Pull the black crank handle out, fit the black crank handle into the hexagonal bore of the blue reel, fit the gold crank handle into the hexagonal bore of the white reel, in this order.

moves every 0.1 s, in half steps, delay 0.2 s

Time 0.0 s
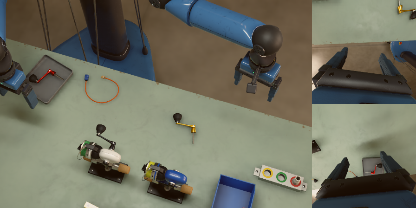C565 R392806399503599490411507544094e372761482 L560806403501600494416504554094e498760456

hold
L482496496497502503500
L453492488492504509500
L423490481486504512500
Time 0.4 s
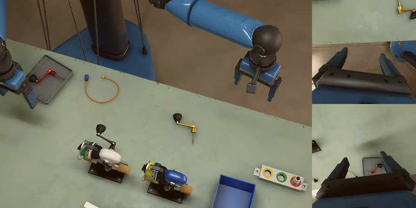C565 R392806399503599490411507544094e372761482 L560806403501600493416504555094e498760456

L402486475482506516500
L386484471479508519500
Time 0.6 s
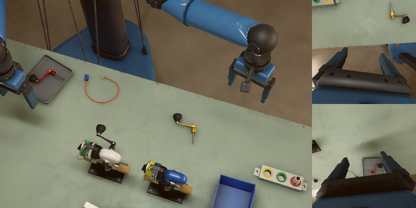C565 R392806399503599490411507544094e372761482 L553805401497599489417503556094e496761457

L381484468478508520460
L379484469479508522460
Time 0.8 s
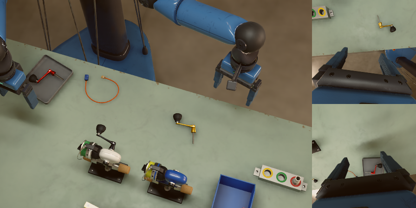C565 R392806399503599490411507544094e372761482 L542804398491598482418503558094e490764460

L378482468479508522472
L377482469476508522500
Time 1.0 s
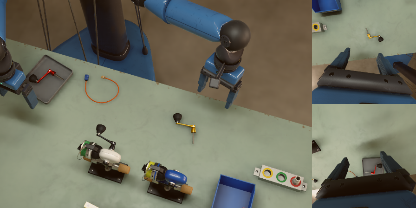C565 R392806399503599490411507544094e372761482 L528802395483595475420502560073e485767463

L377482469476508522500
L377480469478508523500
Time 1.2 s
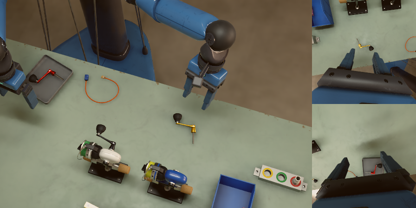C565 R392806399503599490411507544094e372761482 L514800391475591468422501562054e479769466

L378478468478508523500
L379478469476508522500
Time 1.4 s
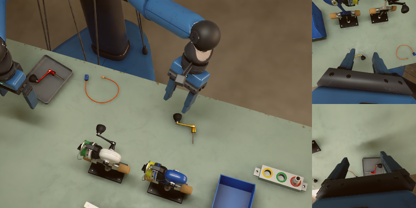C565 R392806399503599490411507544094e372761482 L501798388467586461424500565052e474770470

L379480469476508522500
L386480471478508520500
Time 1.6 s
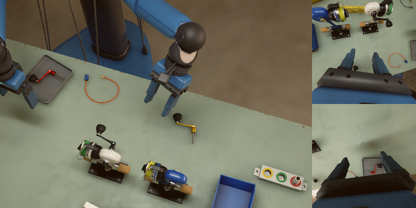C565 R392806399503599490411507544094e372761482 L487795385459579455426499567052e470771474

L398482476482506519500
L418486481485504516500
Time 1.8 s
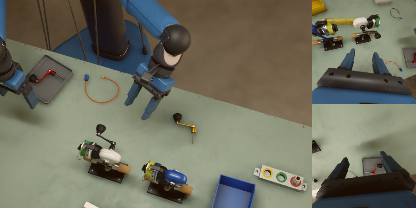C565 R392806399503599490411507544094e372761482 L474793381452572450428500569052e466772478

L442488485486504512500
L465492491490504507500
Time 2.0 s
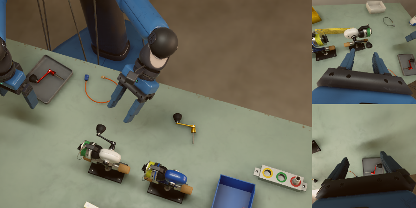C565 R392806399503599490411507544094e372761482 L463792379446565447429499571052e464772481

L484496496
hold
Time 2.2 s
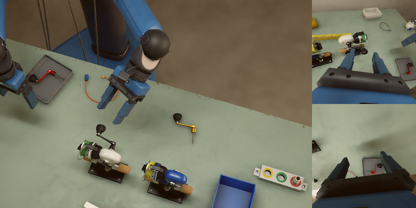C565 R392806399503599490411507544094e372761482 L457791378443561445430500572052e463772483

hold
L499504499
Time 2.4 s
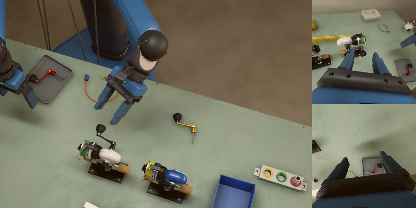C565 R392806399503599490411507544094e372761482 L456790377442560445431500572052e463772483

L490518493
L481534485
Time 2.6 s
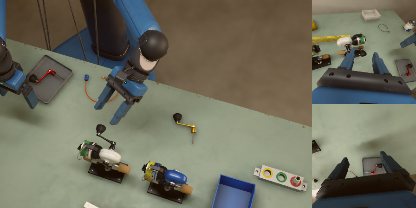C565 R392806399503599490411507544094e372761482 L456790377442560445431500572052e463772483

L477542481
L480540480
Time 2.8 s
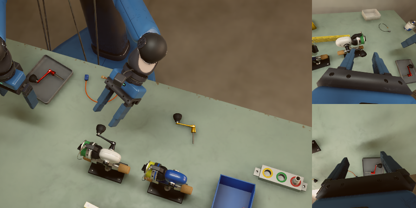C565 R392806399503599490411507544094e372761482 L455793376442560445431500572052e463772483

L486530486
L490520490500500500468
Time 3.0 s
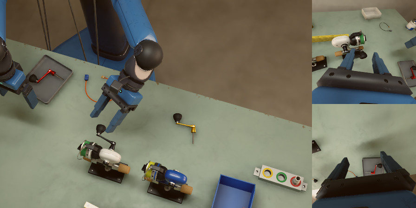C565 R392806399503599490411507544094e372761482 L452798374442560445431500572052e463772482

L494512494
hold
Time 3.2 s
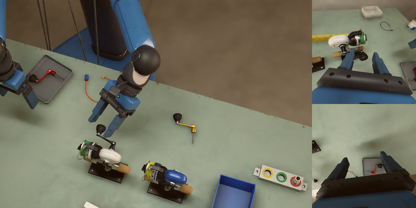C565 R392806399503599490411507544094e372761482 L451801372442560445431500572052e463772482

L499502499
hold
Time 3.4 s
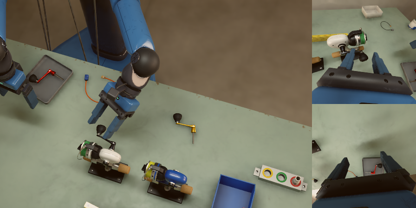C565 R392806399503599490411507544094e372761482 L450802372442560445431500572052e463772481

hold
hold
hold
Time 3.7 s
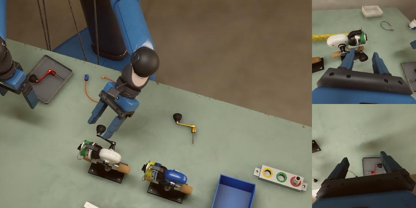C565 R392806399503599490411507544094e372761482 L450802372442560444431501572052e463772481

L497502500501500501460
L499500501500500500467
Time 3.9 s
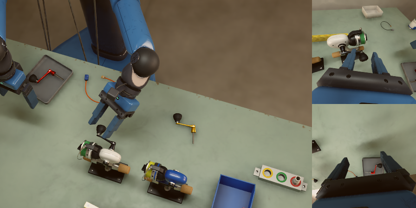C565 R392806399503599490411507544094e372761482 L450802372442560445431500572040e463772481

L500498500
hold
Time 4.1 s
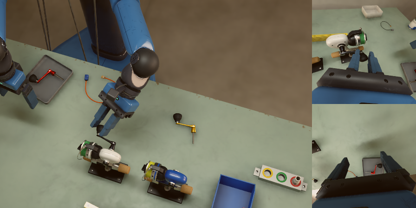C565 R392806399503599490411507544094e372761482 L450802372442560445431500572027e463772481

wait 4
L500496500
hold
hold
L501498504
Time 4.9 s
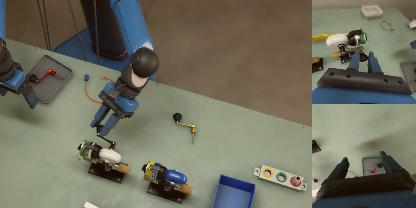C565 R392806399503599490411507544094e372761482 L450802372442560445431500572027e463772481

L503498511
L506498520500498500500
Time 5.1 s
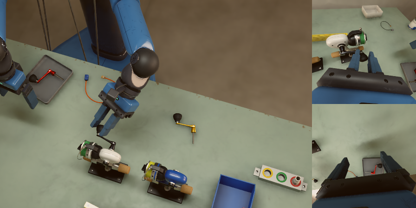C565 R392806399503599490411507544094e372761482 L450802372442560445431500572027e463772481

R500498503 L509498531
L510500535
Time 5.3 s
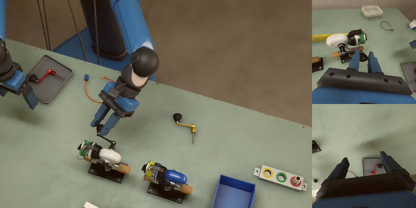C565 R392806399503599490411507544094e372761482 L450802373442560444431500572027e463772482

L512500539
L510500538
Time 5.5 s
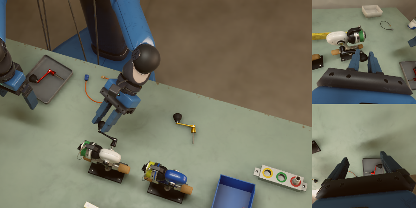C565 R392806399503599490411507544094e372761482 L451802375443560444430500571027e462772484

L512500534
L523500525500502500500
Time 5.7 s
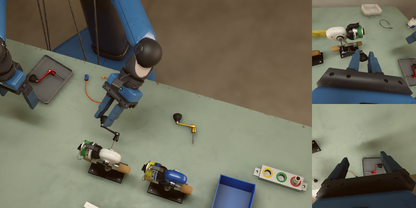C565 R392806399503599490411507544094e372761482 L453802380443560444430500571027e461772487

L538498515500502500500
L559498496501502501500
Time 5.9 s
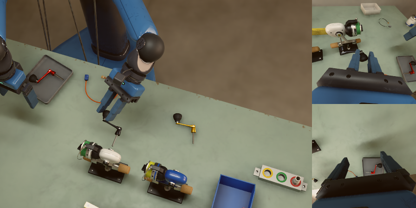C565 R392806399503599490411507544094e372761482 L455802383443560444430500572026e460772490

L579500479
L591500469503500503500
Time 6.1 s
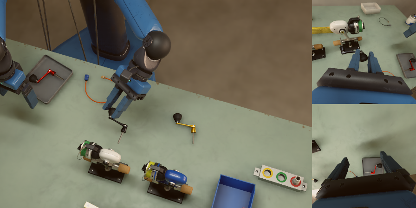C565 R392806399503599490411507544094e372761482 L460802384442560445431500572026e460772490

L597500466503500503500
L598498465501500501500
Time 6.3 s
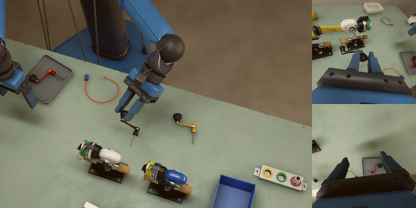C565 R392806399503599490411507544094e372761482 L469802381441560445431499572026e462772484

L596498465501500501500
L580498463
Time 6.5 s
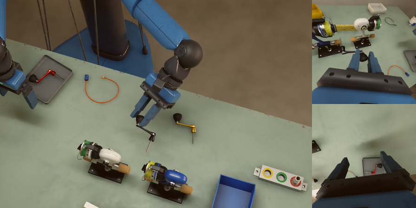C565 R392806399503599490411507544094e372761482 L480802377440559446431497573026e468772476

L563498464501498501500
L535498467
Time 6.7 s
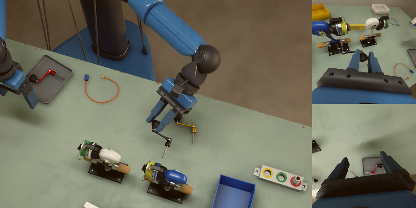C565 R392806399503599490411507544094e372761482 L491802373440559446431496573026e474770469

L511498474
L500500486
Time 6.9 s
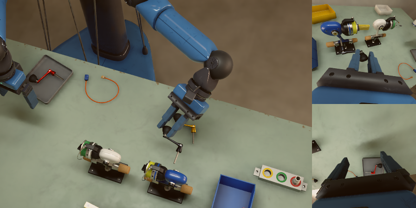C565 R392806399503599490411507544094e372761482 L497802369439559446431495572026e480768463

L497498494
L499498499
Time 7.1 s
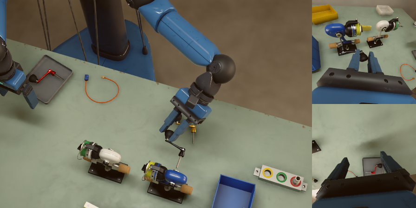C565 R392806399503599490411507544094e372761482 L497802367440559446431495572026e482767460

hold
hold
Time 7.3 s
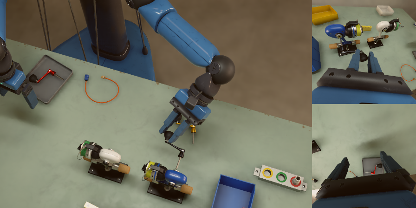C565 R392806399503599490411507544094e372761482 L497802366440559446431495572026e482767460

hold
hold
L499500501
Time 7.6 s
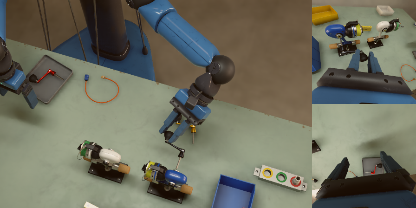C565 R392806399503599490411507544094e372761482 L497802366440559446431495572026e482767460

hold
hold
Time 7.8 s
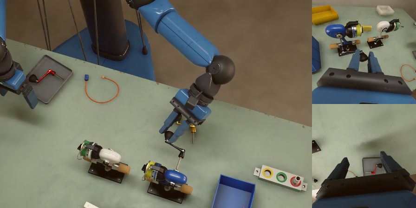C565 R392806399503599490411507544094e372761482 L497802366440559446431495572026e482767460

L501500501
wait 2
L500496497
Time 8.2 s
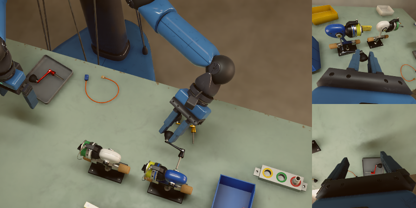C565 R392806399503599490411507544094e372761482 L497802366440559446431495572026e482767460

L500496494
L498498493
